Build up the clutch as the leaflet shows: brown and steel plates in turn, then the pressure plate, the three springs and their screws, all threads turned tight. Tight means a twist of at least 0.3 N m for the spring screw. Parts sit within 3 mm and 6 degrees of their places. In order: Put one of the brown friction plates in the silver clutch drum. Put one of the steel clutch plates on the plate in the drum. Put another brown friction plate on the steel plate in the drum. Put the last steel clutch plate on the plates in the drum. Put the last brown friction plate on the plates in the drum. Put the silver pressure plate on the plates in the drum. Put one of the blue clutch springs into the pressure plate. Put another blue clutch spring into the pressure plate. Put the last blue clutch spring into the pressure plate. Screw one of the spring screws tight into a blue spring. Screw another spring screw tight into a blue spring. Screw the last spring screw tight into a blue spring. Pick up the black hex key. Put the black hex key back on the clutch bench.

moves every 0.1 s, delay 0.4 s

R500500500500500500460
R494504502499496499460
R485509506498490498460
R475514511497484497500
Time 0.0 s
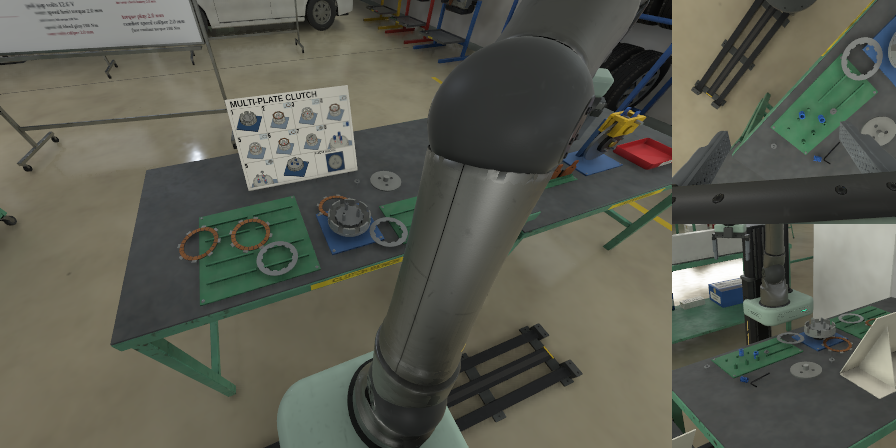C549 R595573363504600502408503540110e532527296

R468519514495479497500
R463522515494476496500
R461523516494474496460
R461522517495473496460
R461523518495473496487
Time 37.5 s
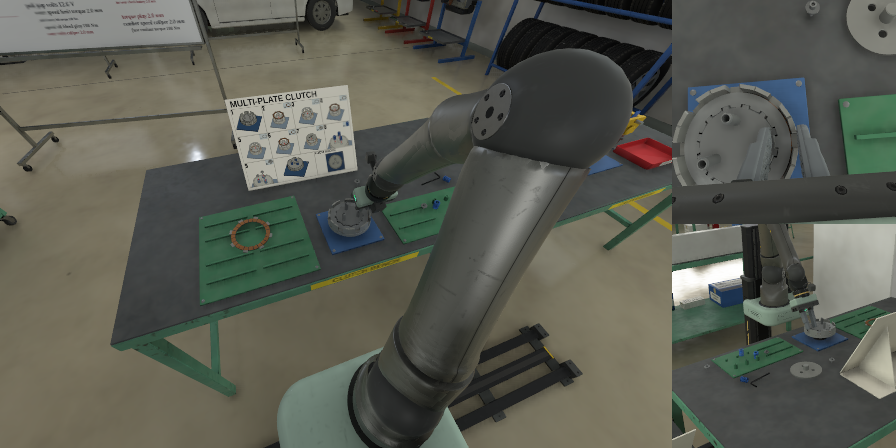C549 R523645390485589543594499534021e544530301

R499477496
R490477492501499500500
R478484490501497500500
R466492487501496501500
R456498484501494501500
R452502483502494501500
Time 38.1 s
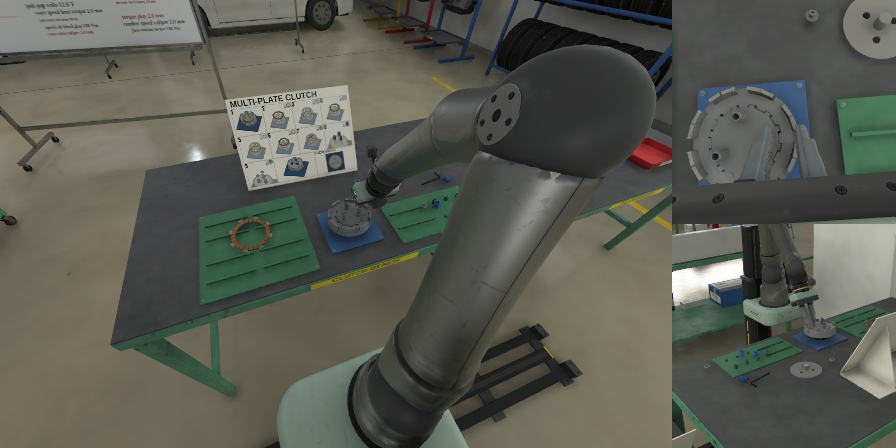C549 R522638389485589544594499534022e543528297

R451503484502494501500
R452502484502494501500
R452502483502494500500
R452502483502494500500
R452502484501494501500
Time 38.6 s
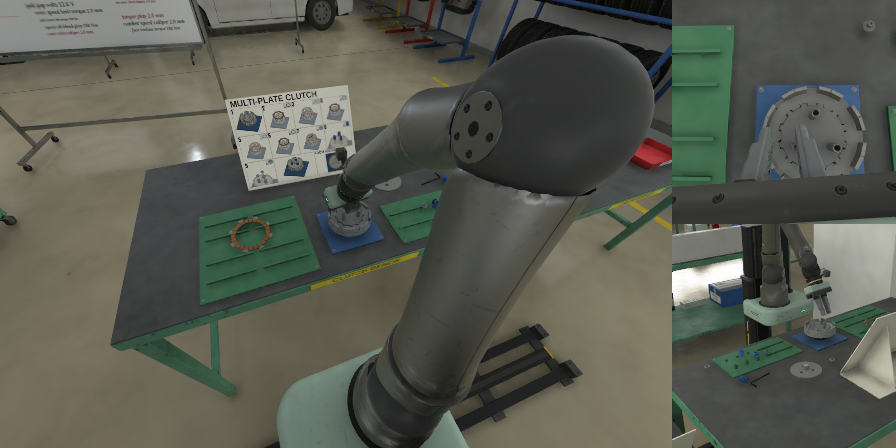C549 R500636381480587545590499543022e535525290

R452502483501494501500
R451503483502494501500
R451503483502494501500
R451502483502493501500
R452502483502494501500
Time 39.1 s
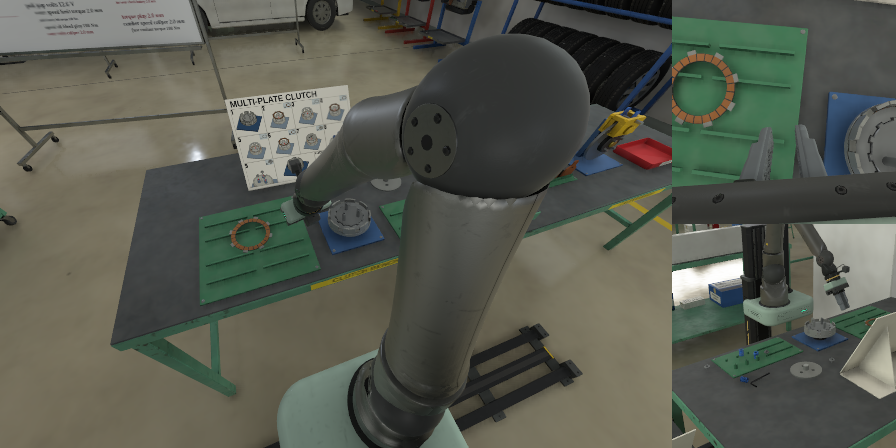C549 R474637371474586545585498553022e525525289

R454502484502494501500
R458502485501494501500
R463502487501496501500e483504505
R471507493501497500500e482505506
R479512499e480507506
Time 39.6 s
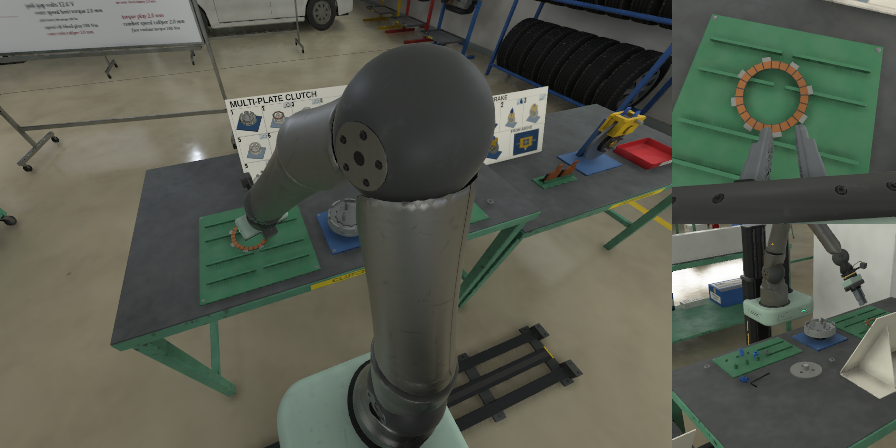C549 R447638362468583545578497562022e514526290

R487514504500499500500
R493513506
R498508504
R499502501
hold
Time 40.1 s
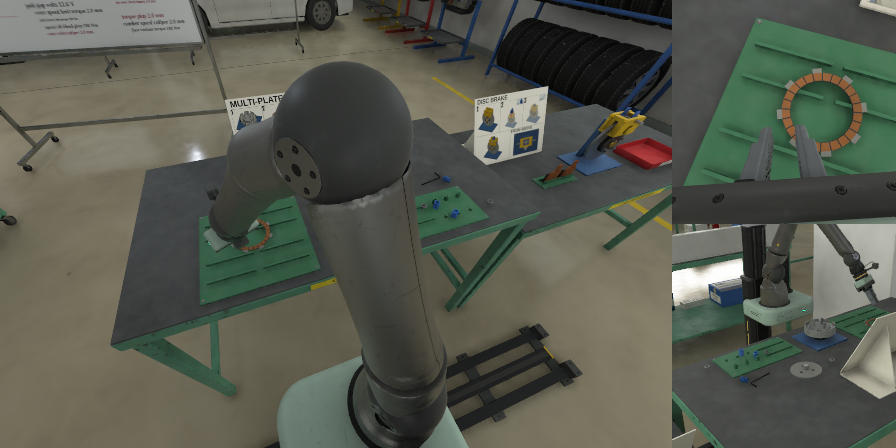C549 R431642358465583544574496567022e503529292

hold
R497508505500500500507
R493517510500501500500
R492520512
R493517510
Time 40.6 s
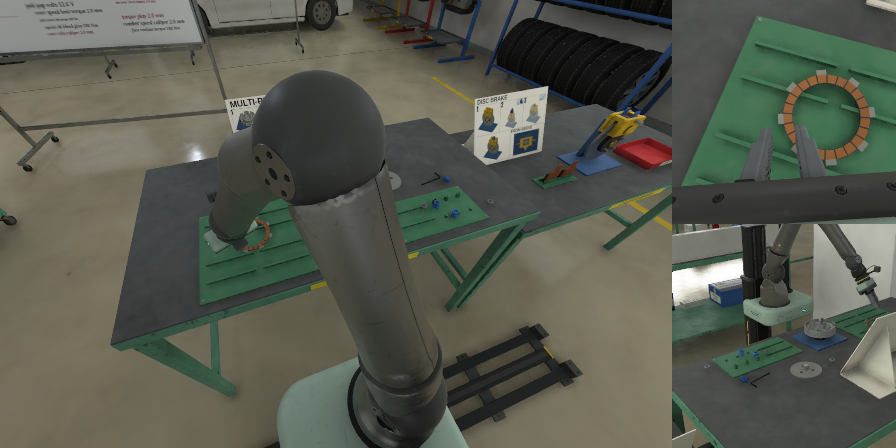C549 R430645359465583544574496567022e499531294

R494514509
R495512506
R497508504
R498505503
R499504502
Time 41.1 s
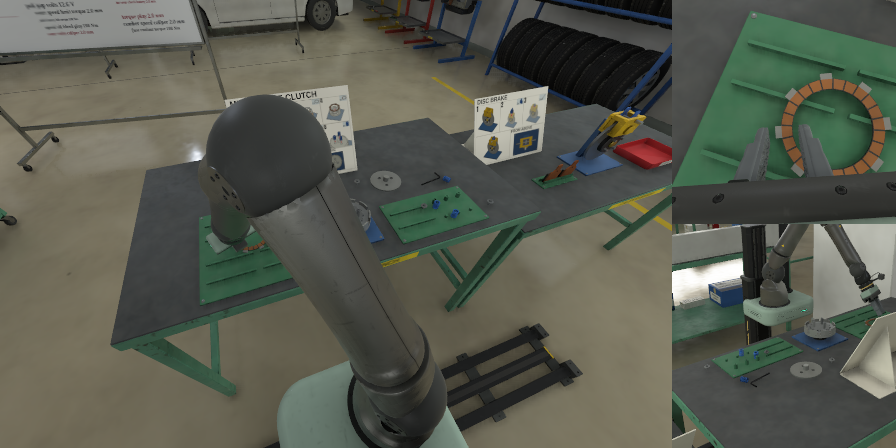C549 R426654364465583544575496566029e488536296

R499504502
hold
hold
hold
R500500500500500500471
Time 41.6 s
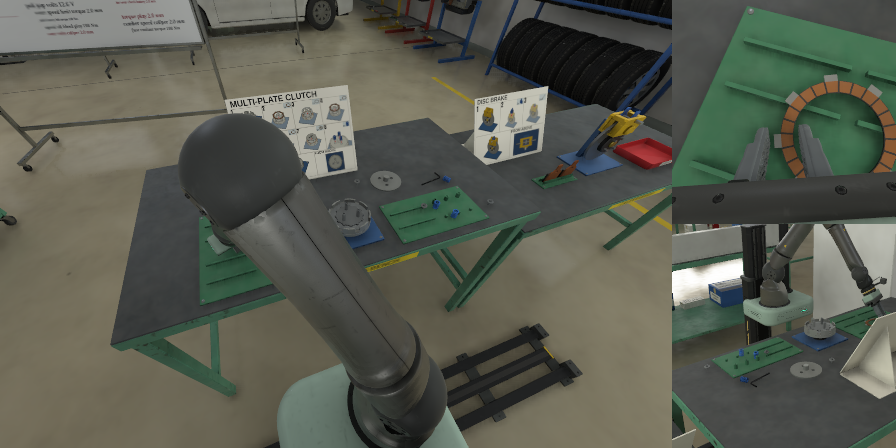C549 R425657366465583544575496566029e482539295

hold
hold
hold
hold
hold
R500488500
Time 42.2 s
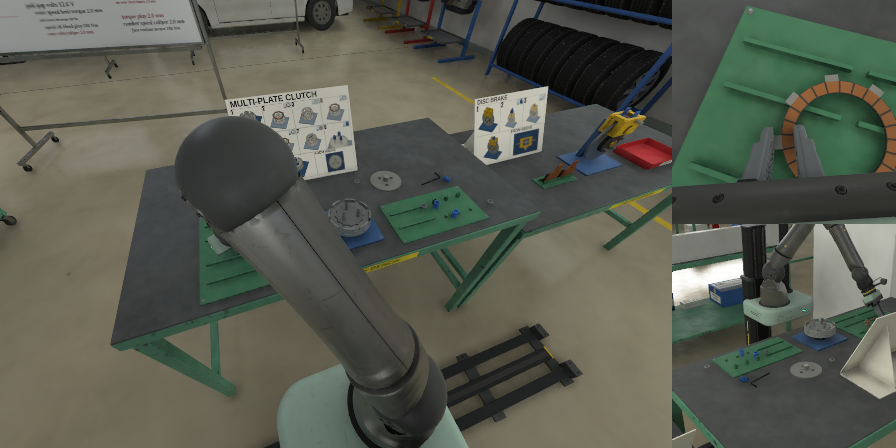C549 R425658367465583544575496566019e481540295

R503476500500501500500
R516471504500502500500
R528476505499504500500
R540482508498506500500
R548486510497507500500
R552489511497508500500
R553489510498508499500
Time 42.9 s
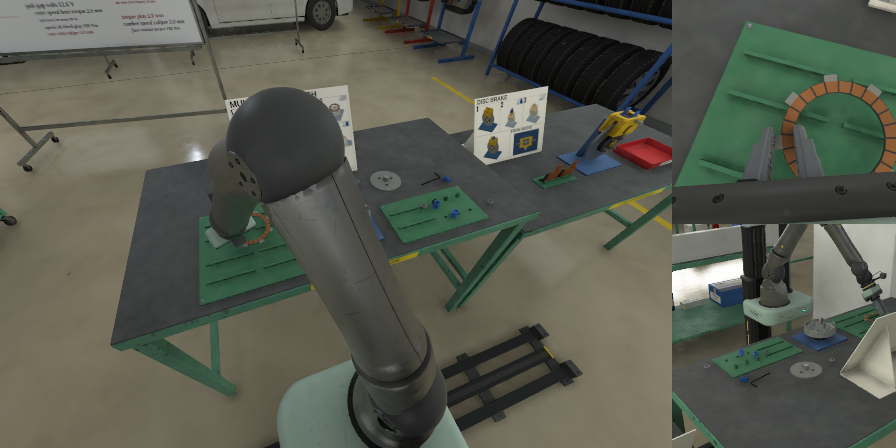C549 R428649367466583545576496565019e494535300

R552489510498508499500
R552488511498508500500
R553488511498508500500
R553488510497507499500
R552489511497507499500
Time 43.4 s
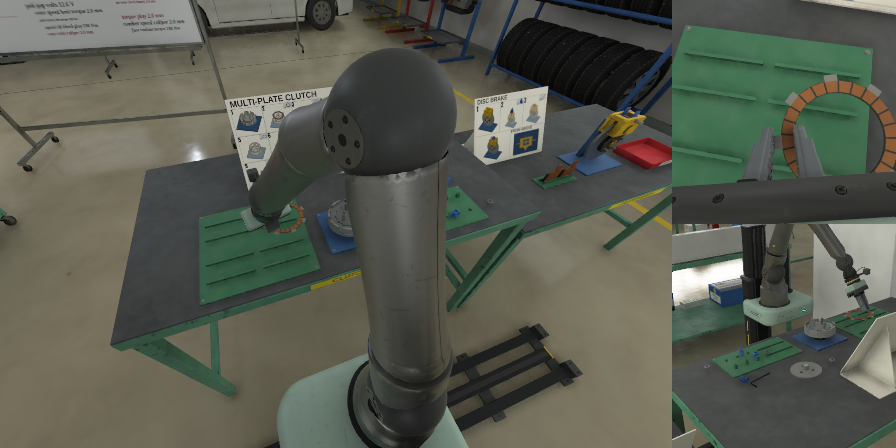C549 R454641372472584546584498554019e514528298

R550490511498508500500
R543494509499507500500
R534500506499505499500
R521511504499503499500
R510519502
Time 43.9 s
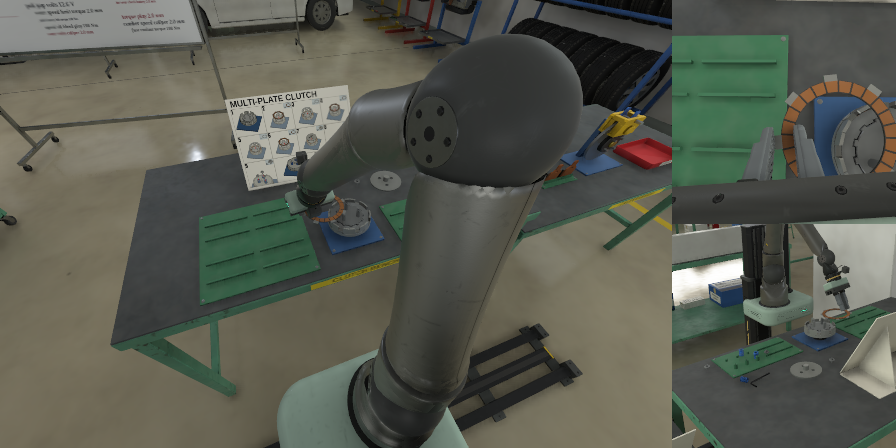C549 R482635378479587545591500542019e528525291

R503521501
R501517500
R500509500
R500503499
hold
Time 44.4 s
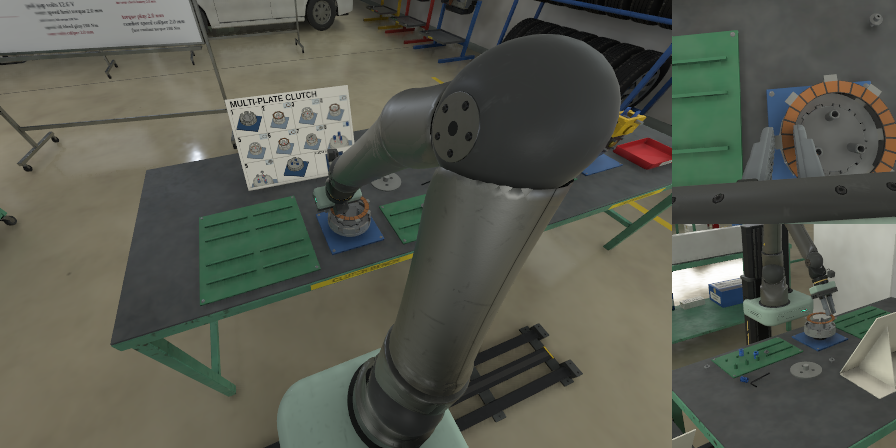C549 R498638381483588545594500534019e532526292

hold
R500502500500502499500
R500503500501503498500
R500503500
R500504500
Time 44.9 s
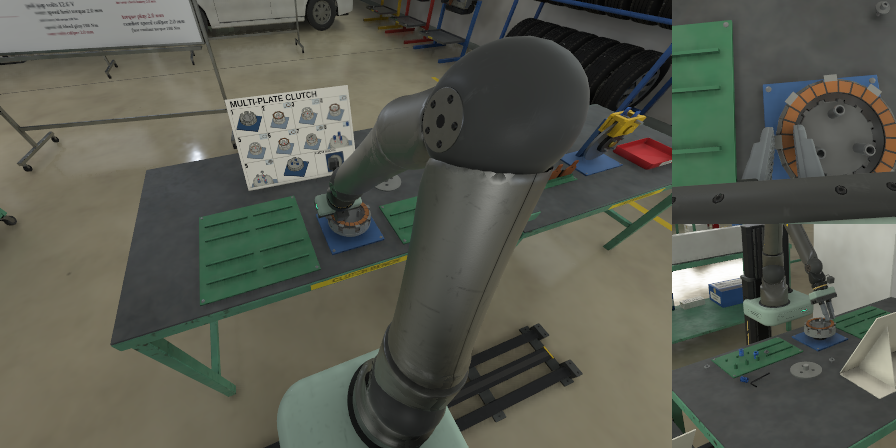C549 R498642381483588545594500534019e531527296

R500505500
R500504500
hold
hold
hold
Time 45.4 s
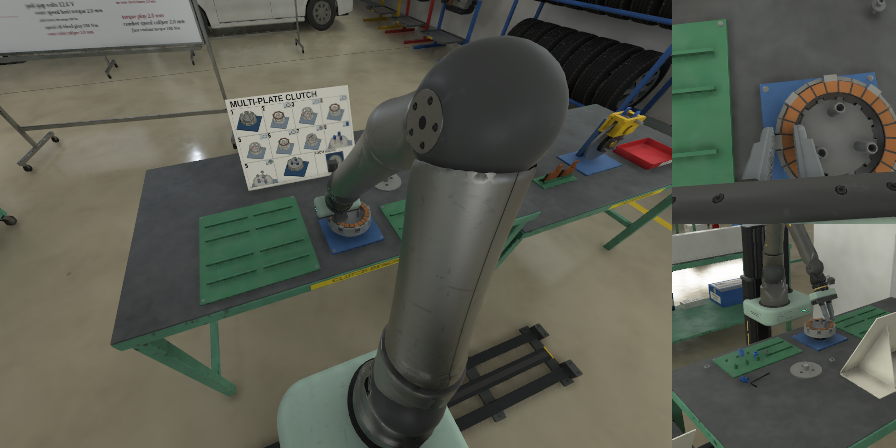C549 R498644381486587546595498532019e528527296

R500500500500500500510
R500500500500500500506
hold
hold
hold
hold
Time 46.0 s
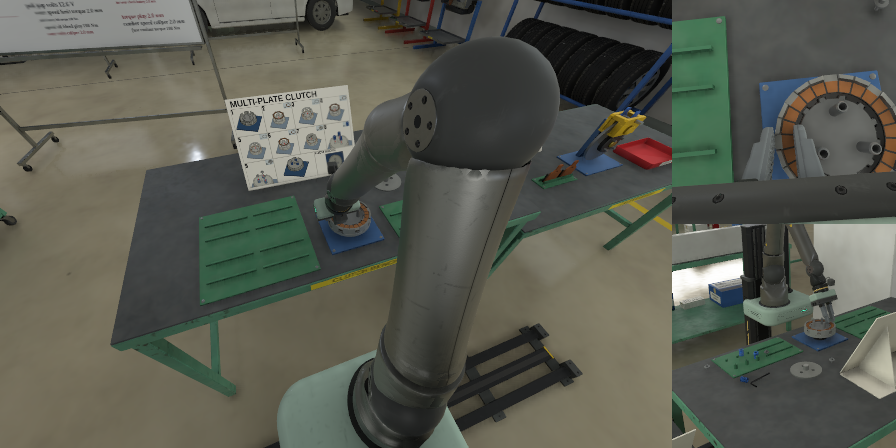C549 R498645381486588546595498532019e528527297

R501489499
R502478498
R509477503500501500500
R516483513500502500500
R525491524500504500500
R532498531500505500500
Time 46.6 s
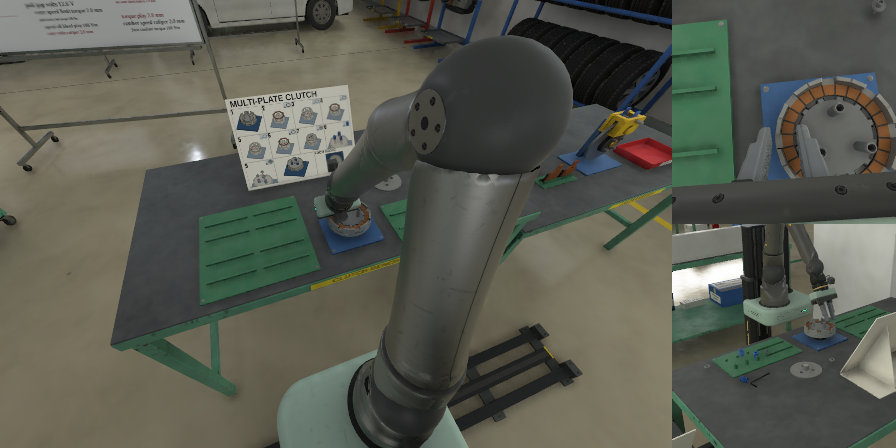C549 R498642381486588546595498532025e528526295

R535502535501506501500
R535501536501506501500
R534501535501506500500e519510524
R535502535501506500500e519512523
R535501535501506501500e516513522
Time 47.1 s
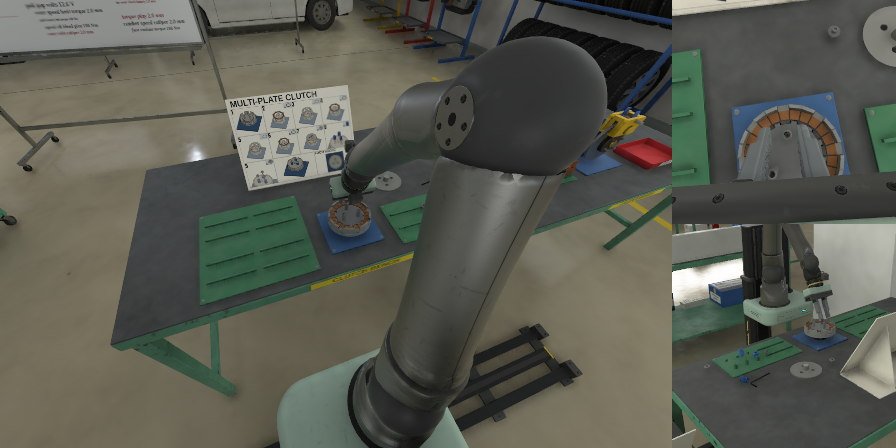C549 R511636392489587547597499525025e534527295

R534501535501506501500
R535501534501506500500
R534501533501505500500
R529501531501505500500
R526503527500505500500
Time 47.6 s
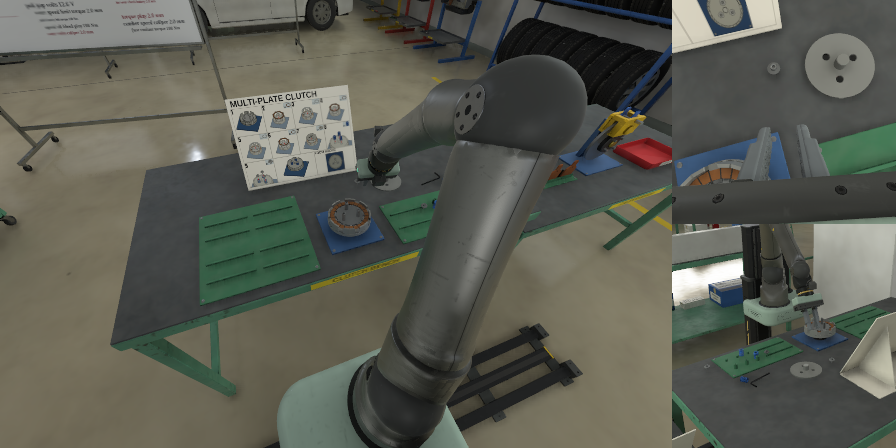C549 R530636412493587549599500514025e543533309

R517507522
R510512516501501500500
R504514512501501500500
R501513509
R500508505
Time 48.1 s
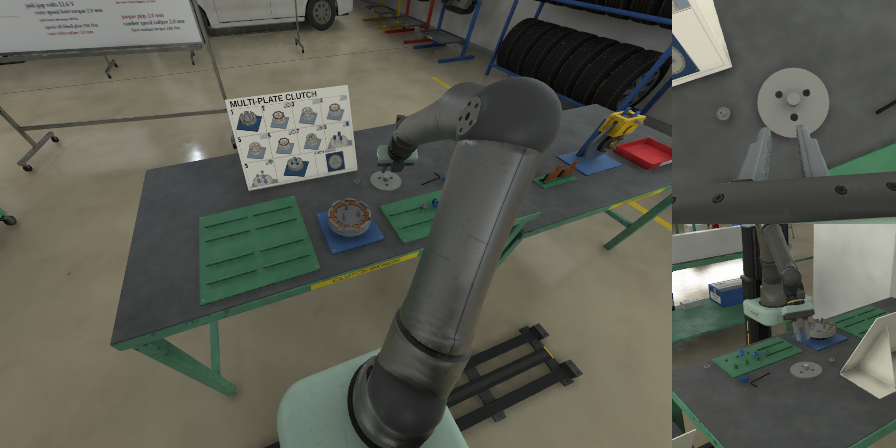C549 R546638429497587550600500505025e550541320

hold
hold
R500510504500501500510
R501520509
R501523511
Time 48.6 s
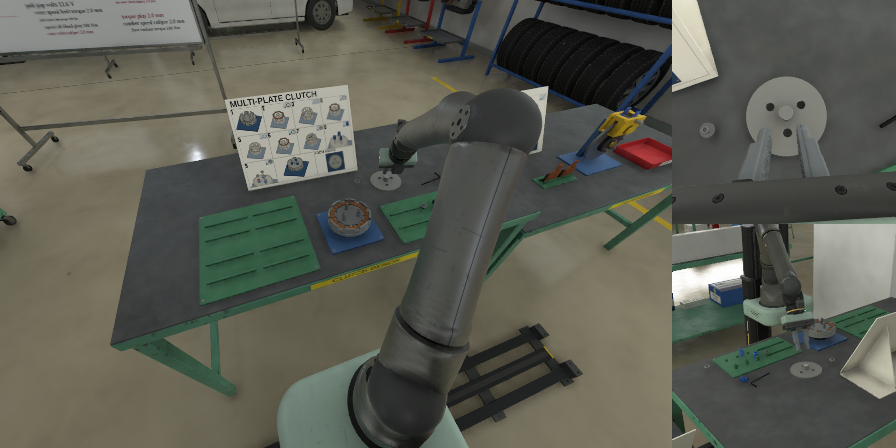C549 R548644434498586551600500504025e552546327

R501519510500501499500
R500516508
R500513507500500500500
R501508505
R500506503
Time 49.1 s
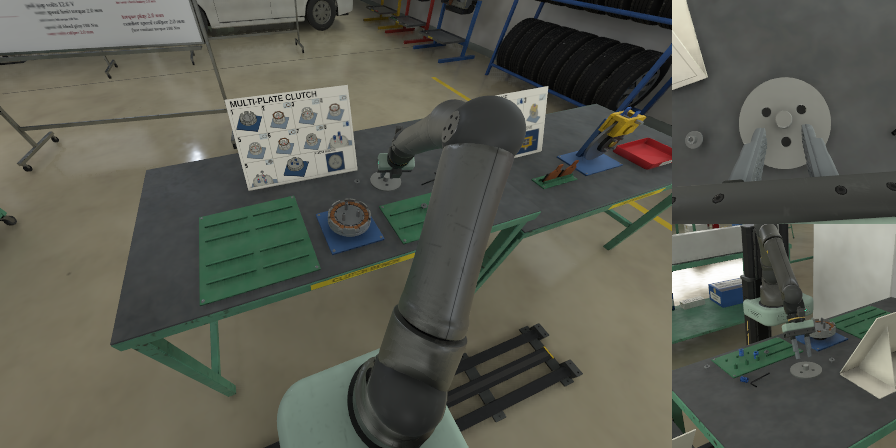C549 R548652438498586551600500503035e552551332

R499504502
R500504502
hold
hold
R500500500
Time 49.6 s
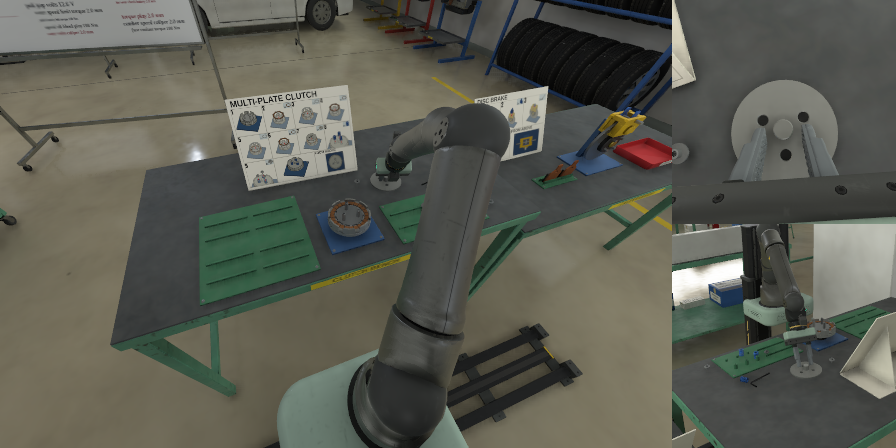C549 R548657441499586550600500503035e551555336

hold
R500500500500500500465
R500500500
hold
hold
hold
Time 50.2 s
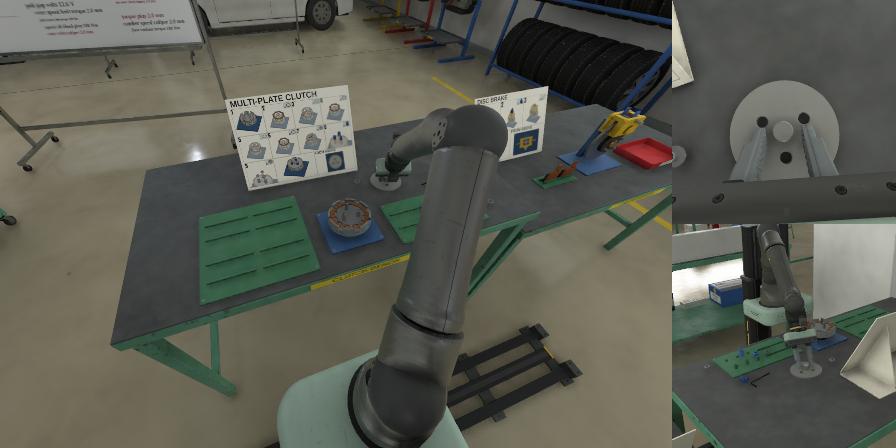C549 R548658441499586551600500503035e551556337

hold
R500489500
R499477498
R494471491500503500500
R488474482500507500500
R481479472500511500500
R477484464500514500500
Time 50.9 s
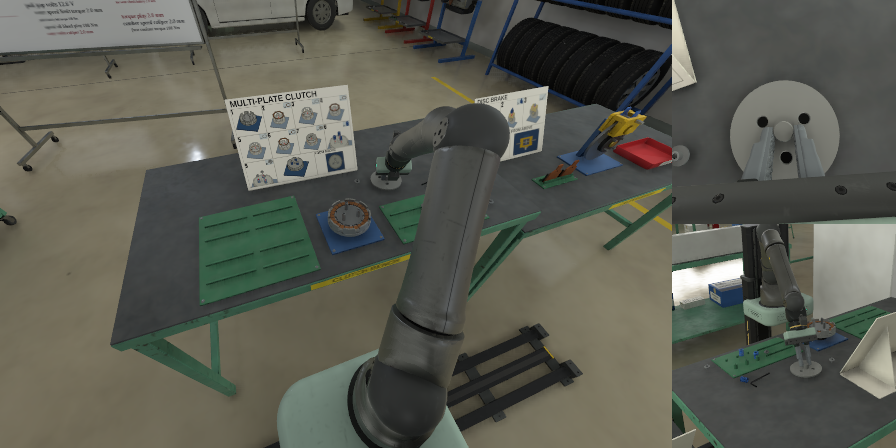C549 R548655441499586550600500503019e551555336

R474486461500515500500
R474486460500515500500
R474487460500515500500e465481469
R474487460499515500500
R474487460499515500500
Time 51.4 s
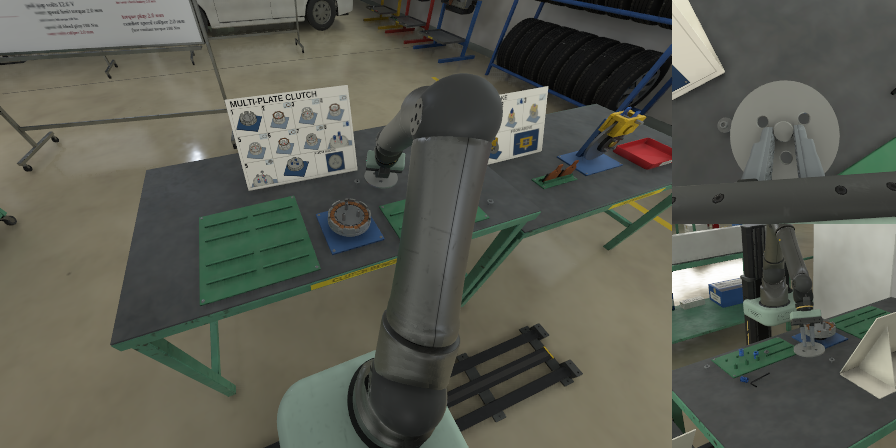C549 R539643427508586550599500484019e537542325

R474486460500515500500
R475487461500514499500
R476488463499514499500
R477489466499513500500
R480491470500511500500
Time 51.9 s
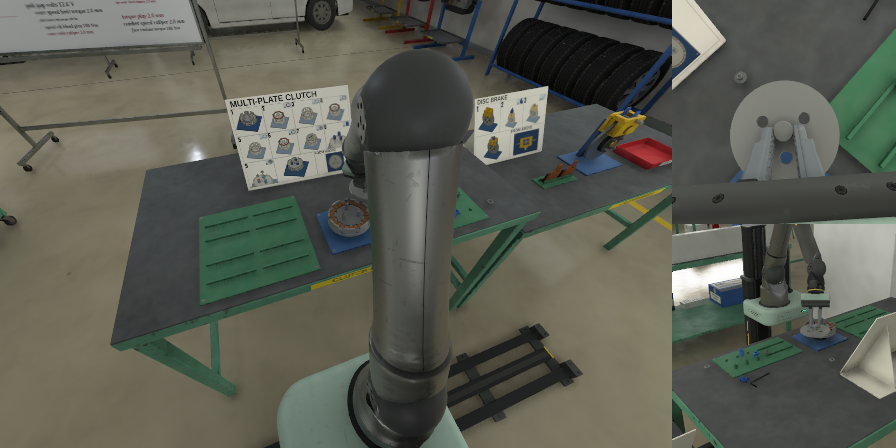C549 R525636405521586546590501457019e519531308

R486498478500508500500
R491506487500505500500
R496512494
R499513498
R500509500
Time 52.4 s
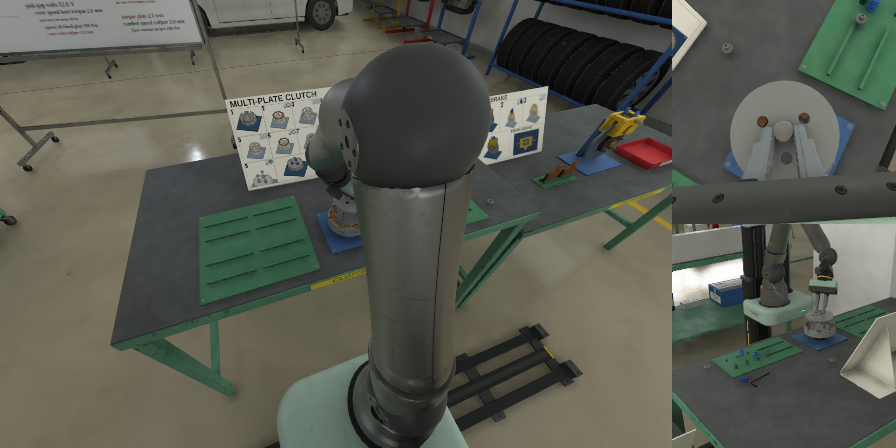C549 R513630386531586540578501438019e515527293

hold
hold
R500500500
R500502500
R501504500
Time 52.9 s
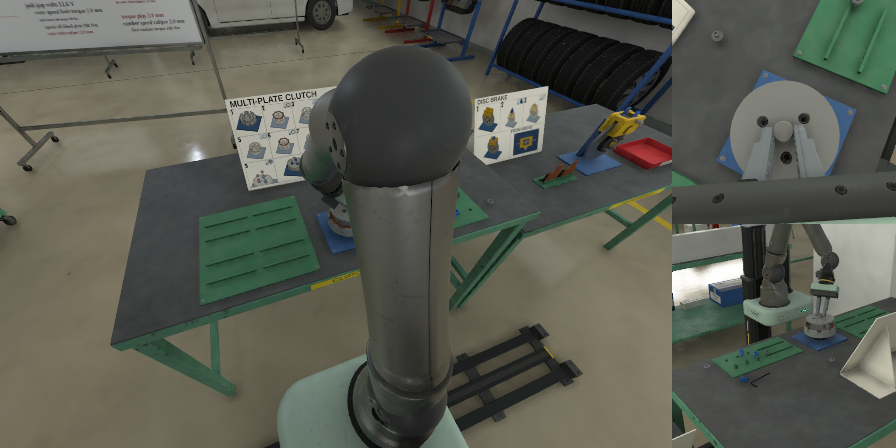C549 R511635384532586539576501435019e513527294

R500505500
R500508500
R500511500
R500511500
R500509500
R500508500
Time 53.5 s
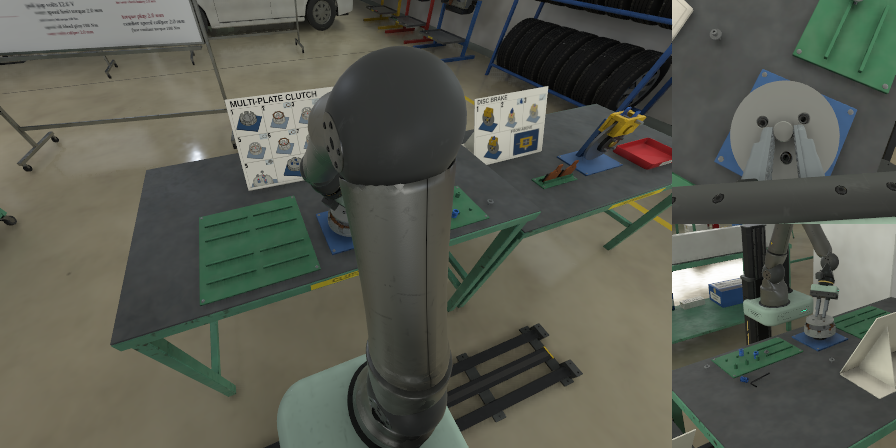C549 R511637384532586539576501435019e512528295

R500506500
hold
hold
hold
R500500500499499500512
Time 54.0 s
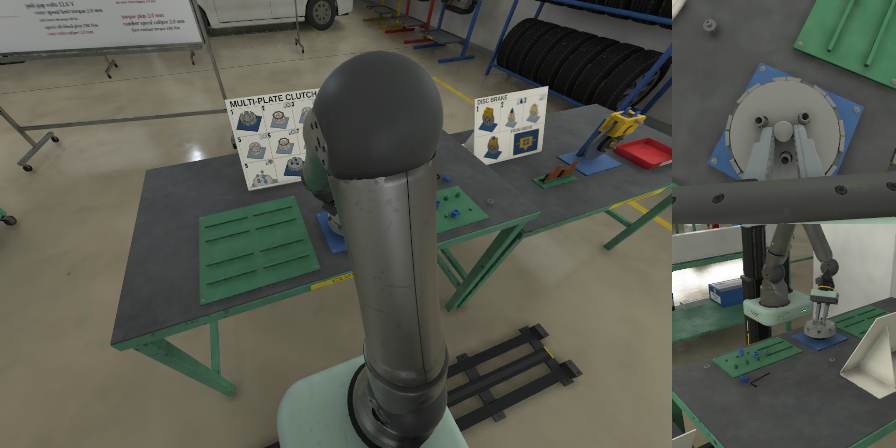C549 R511643384532586539576500435019e509529298

hold
R500500500500500500500
hold
hold
hold
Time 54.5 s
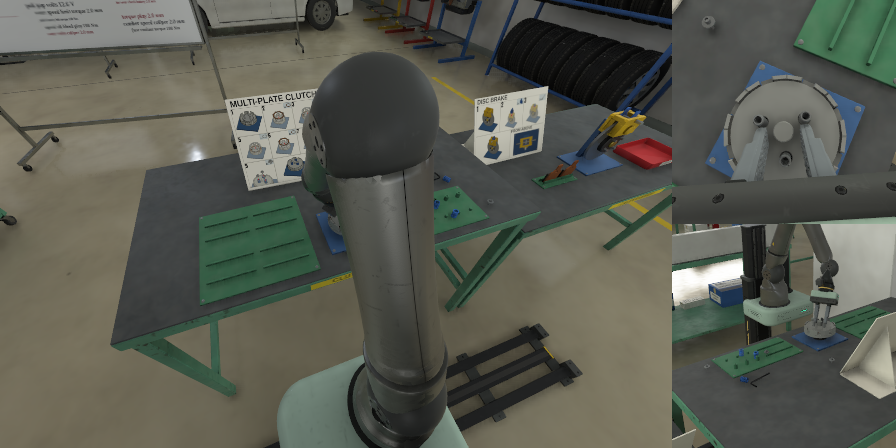C549 R511643384532587538577500436031e509529299

R499492499
R499484498
R499480498
R498480498
R498481498
R499484499
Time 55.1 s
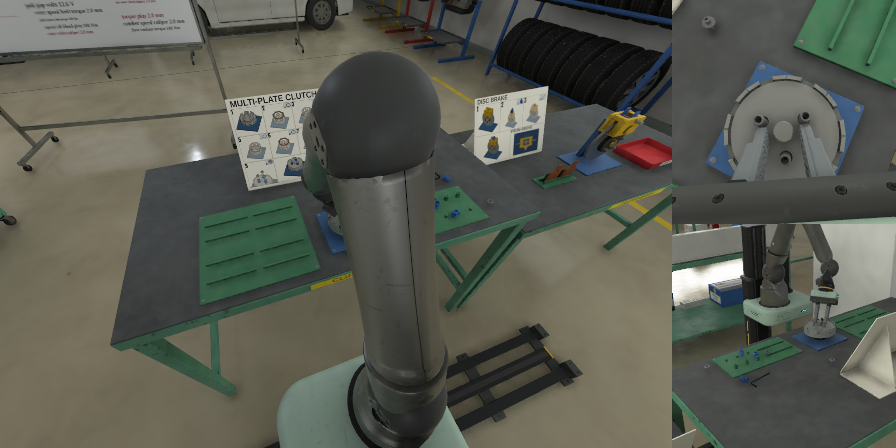C549 R511642384532587539577500436031e510529298

R500492500
R500498500
hold
hold
B500499500
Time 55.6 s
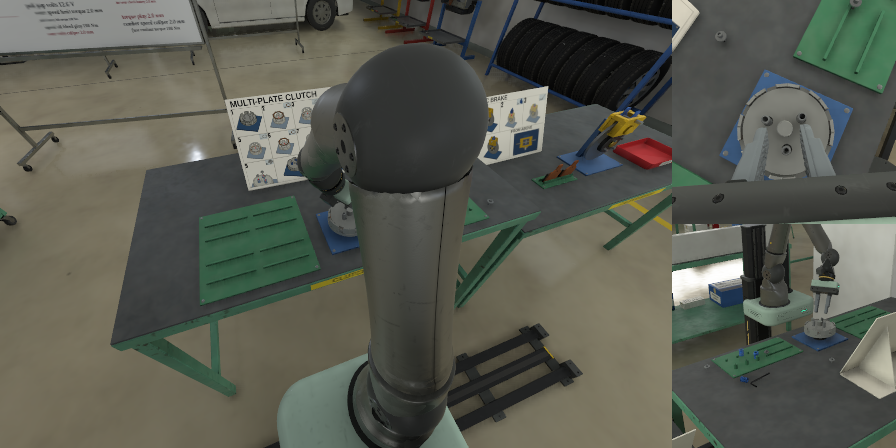C549 R510632383532586539577500436031e514526291

B500492500
B500478500
B500463500
B500451500
B500445501
B500444501
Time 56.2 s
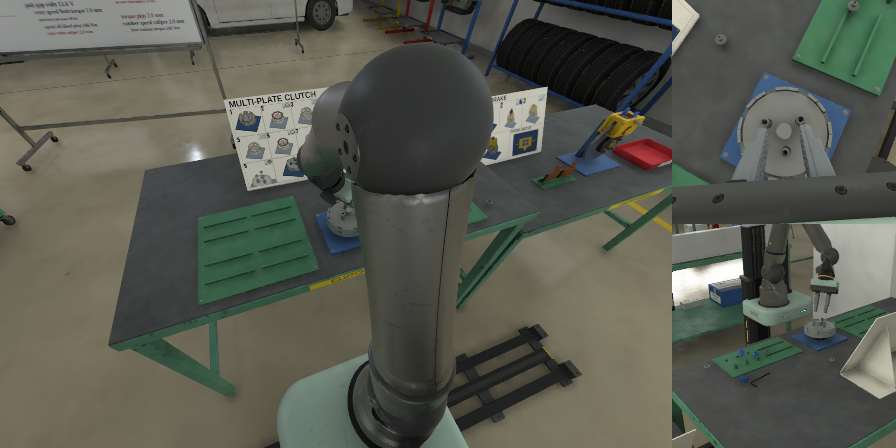C549 R510631383532586539577500436031e514526291

B500449500
B500458500
B500471500
B500486500
hold
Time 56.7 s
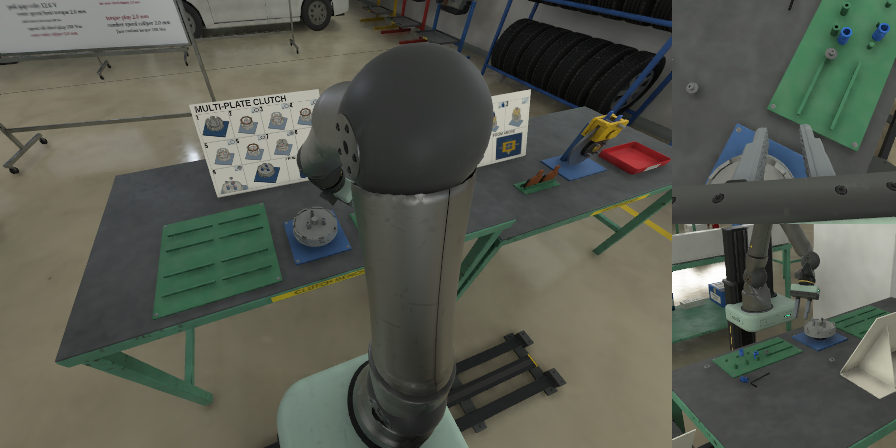C549 R510631383532587539577500436031e512526290

hold
hold
hold
hold
R510502504500505506500
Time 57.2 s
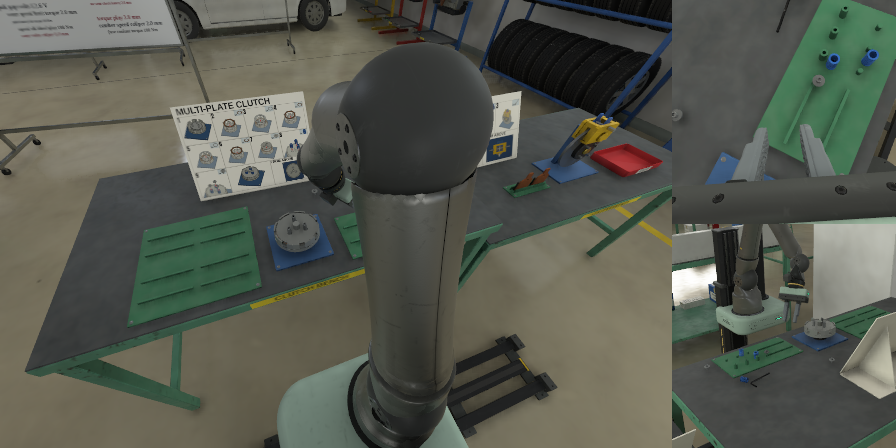C549 R510631383532587539577500436031e515526291

R521504509499511513500
R531506513498516518500
R535507515498520522500
R539507517499522525500
R541507519499522526500
R541507520499523526500
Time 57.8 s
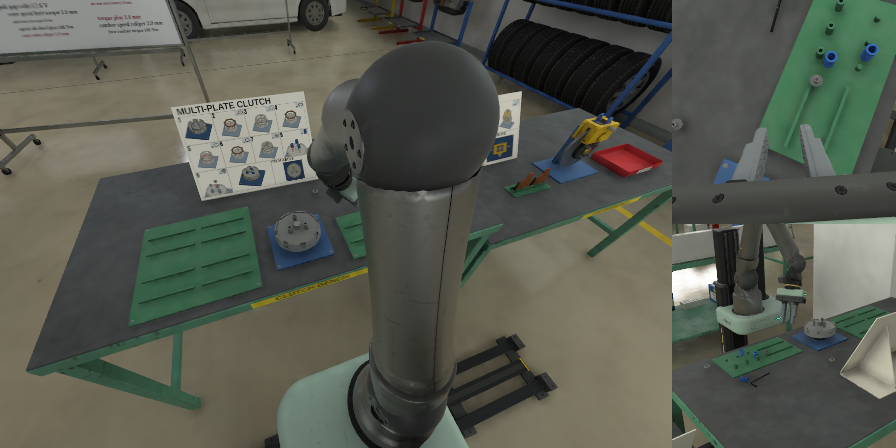C549 R515632385527590536571507430031e516526293

R541506520498523526500
R541505520498523526500
R541505521499523527500
R541505521499523526500
R541505521499523526500
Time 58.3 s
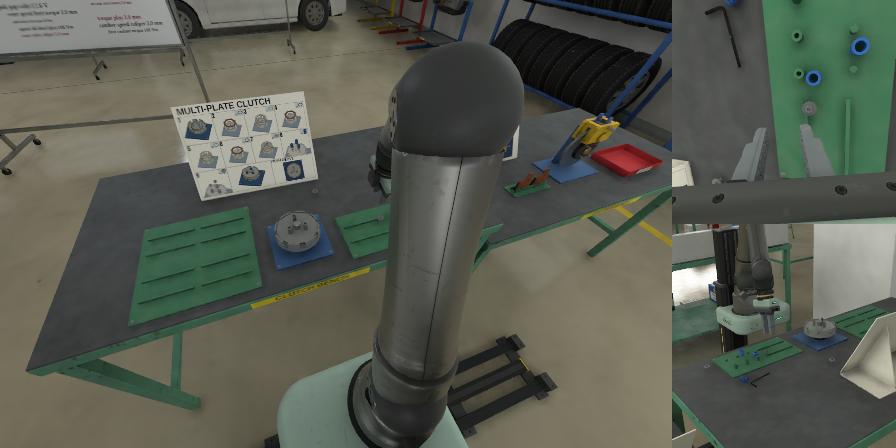C549 R536636394496596527528527408031e527529304

R541505522499523526500
R541504521499522525500
R538503520499520523500
R533503518499518520500
R520507516499513515500
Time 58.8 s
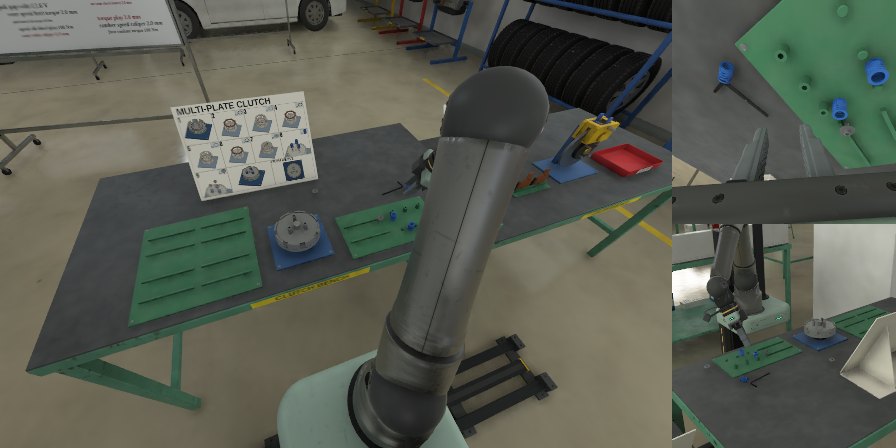C549 R559639406463587533472524407031e546539319

R508511514500508509500
R498512511500504504500
R493511508
R494507505
R498503502
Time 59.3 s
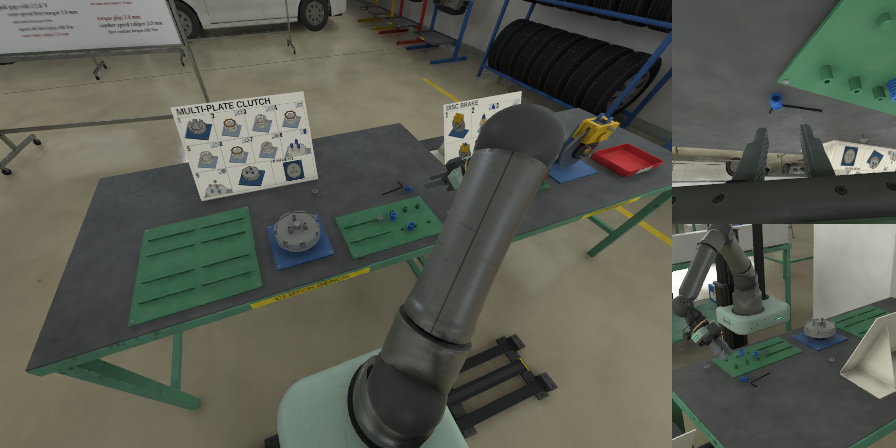C549 R577641417445569548436502423031e563552328

hold
hold
hold
hold
R494509505500500500505
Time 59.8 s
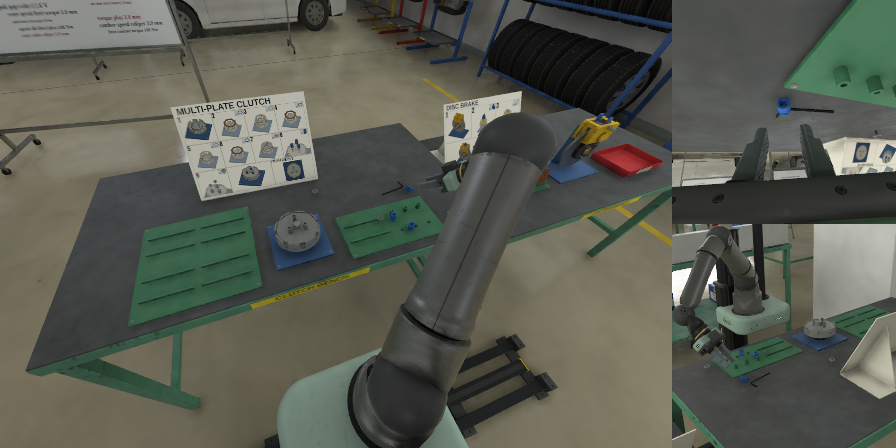C549 R576646421445567549433500426031e564556331

R488518510500501500500
R486521512
R488519511
R489516510
R491512508
R494507505
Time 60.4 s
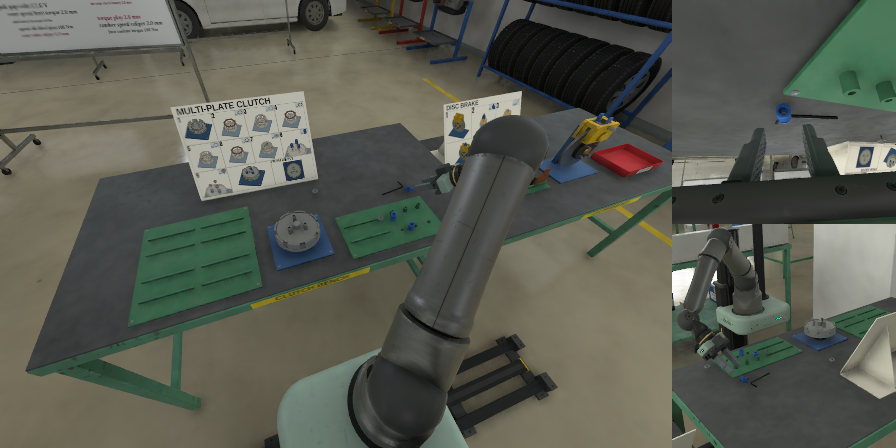C549 R573651423445567550433500426036e564558333

R497504504
R498503503
R498503502
R498502501
hold
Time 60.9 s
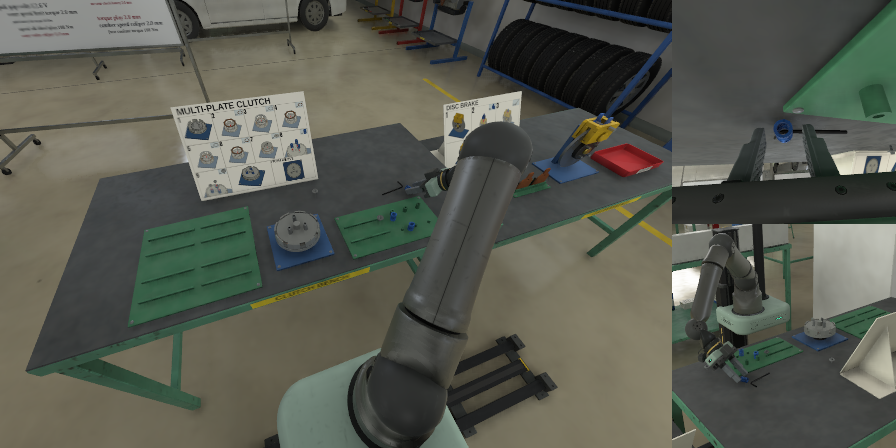C549 R568658428445567550433500426036e563562337

hold
hold
R501500500500500500464
hold
hold
hold
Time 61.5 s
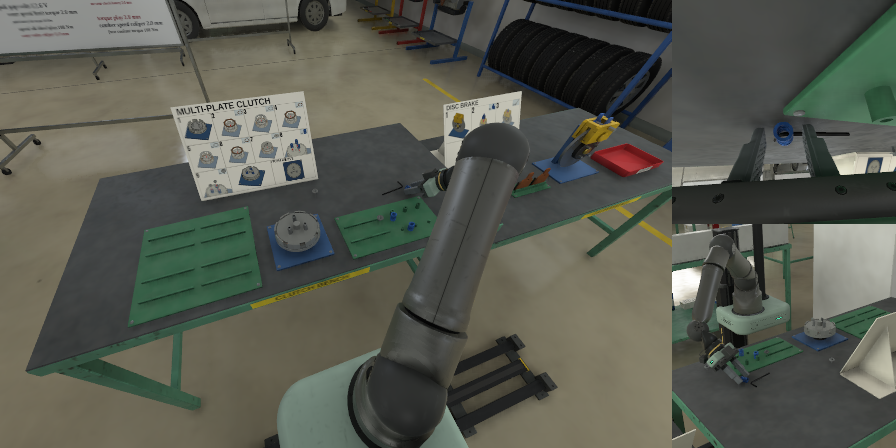C549 R567659429445567550433500426036e563563338

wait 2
R499488500
R497476498501499499500
R488473493504493494500
R476478487508486488500
R464484481511480483500
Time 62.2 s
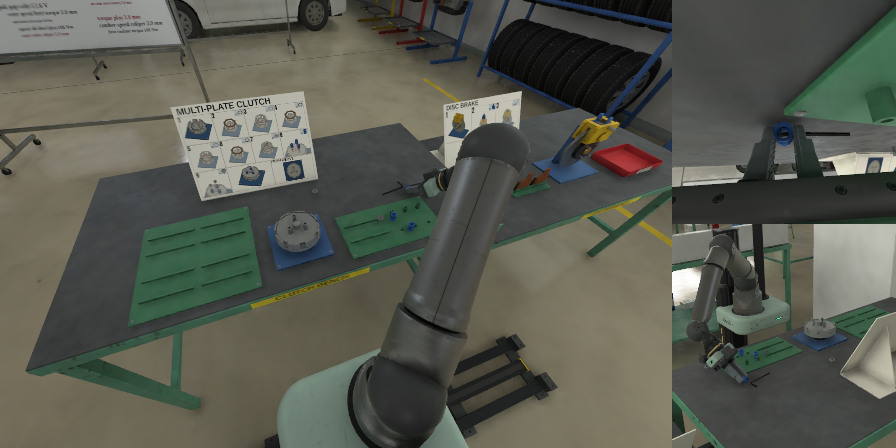C549 R567659429445567550433500426017e563563338

R459489476513476479500
R456492475514474477500
R455492475515473477500
R455492476514473478500
R456492476514474478500
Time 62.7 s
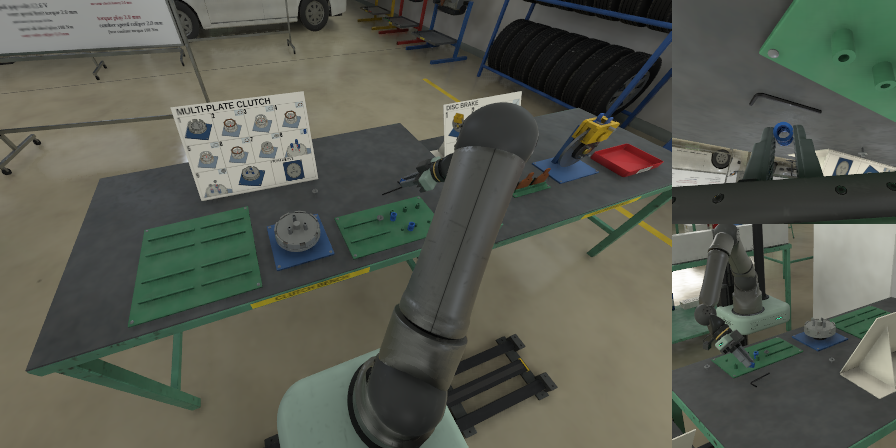C549 R557647423447570548449519416017e556551331

R456491476515474477500
R455491475515474477500
R455491476514474478500
R456491477514474478500
R456491477514474477500
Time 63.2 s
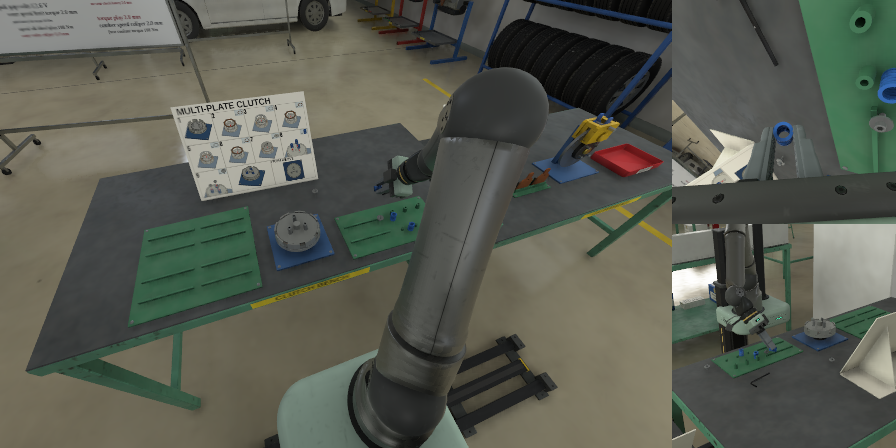C549 R533643409457578545510553416017e543537317

R456491476514474477500
R455490476515474478500
R458491478514475479500
R469493484510482484500
R480496490506489491500
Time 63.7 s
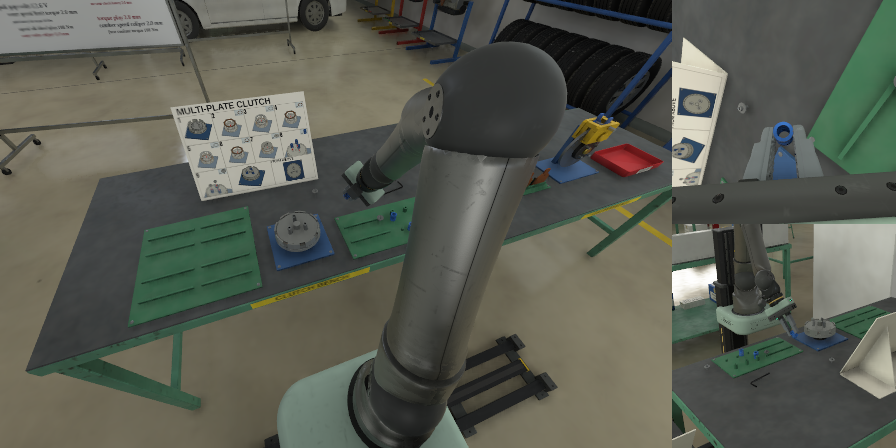C549 R508637396469581549569555453017e532528301

R486497493504492493500
R486497493504492493500
R485497493505492493500
R487497493505492493500
R487497494504493494500
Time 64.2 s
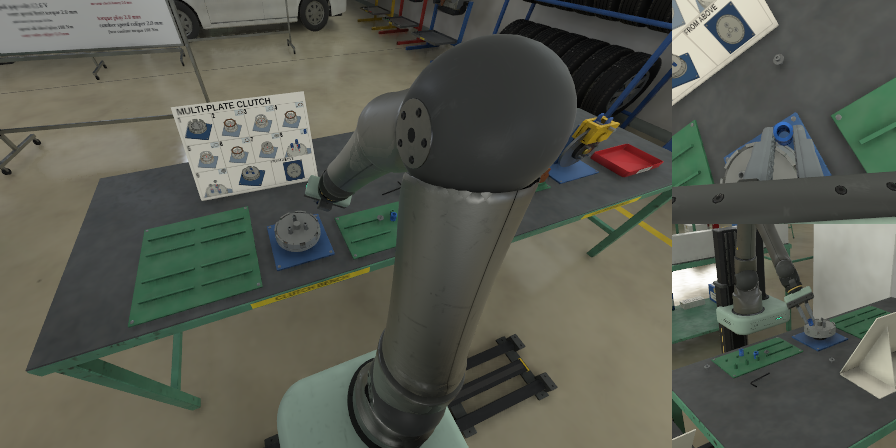C549 R489633386475579556594533496017e525525290

R488497494504494494500
R489498494504494494500
R488498494503493494500
R489498495503494494500
R489498495504494495500
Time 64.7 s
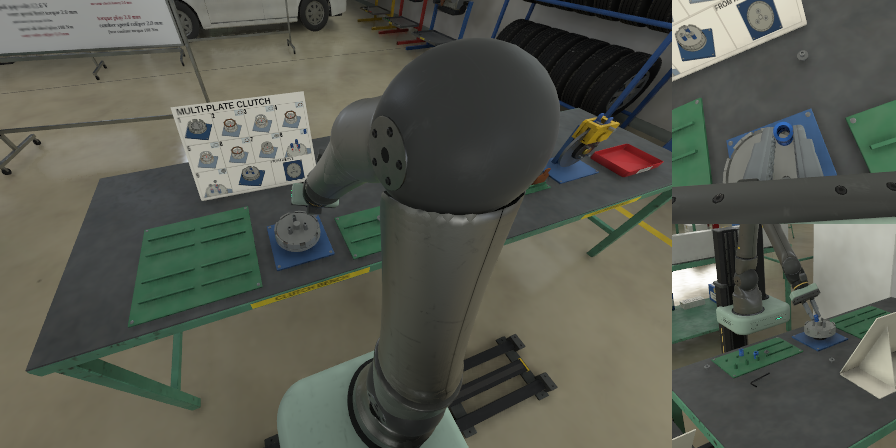C549 R482632382476577559597520513017e519524286

R487500493504493494500
R487504494504492493500
R488509495504494495500e484503499
R496514498e487504506
R499512499500499500500e493503507
